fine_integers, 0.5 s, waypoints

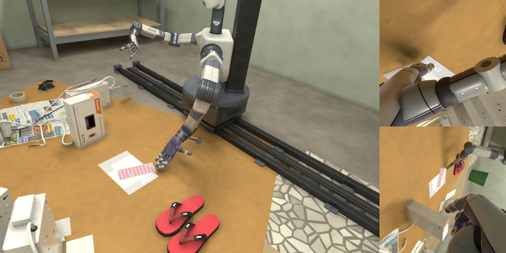R 641 -133 389, 63 55 -54, -75 63 -23, 72, tips 15 -12 123, 15 105 124, 6 44 74, -10 40 66, -22 39 59. L 291 614 135, 62 75 23, -18 -16 97, 96, tips 123 -4 33, 24 -136 105, 4 -154 102, -18 -145 97, -39 -123 85. Base. Camera 169 1600 962, -1 -84 -55, -100 -4 7
64115,-13275,38903,-10273,18980,2596,7165,1532,-1219,12302,1534,10513,12363,614,4378,7406,-963,4002,6586,-2155,3921,5936,29119,61407,13467,5297,15725,19695,9600,12270,-394,3318,2402,-13646,10502,409,-15354,10164,-1782,-14496,9732,-3916,-12342,8465,0,0,0

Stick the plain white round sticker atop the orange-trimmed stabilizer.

64116,-13274,38896,-10278,18989,2594,7152,1507,-1253,12292,1539,10511,12366,615,4379,7416,-968,4018,6562,-2138,3922,5940,22835,64048,13480,4596,16269,20426,9600,12307,-389,3276,2416,-13726,10421,428,-15316,10197,-1789,-14494,9737,-3922,-12339,8469,0,-1,-918
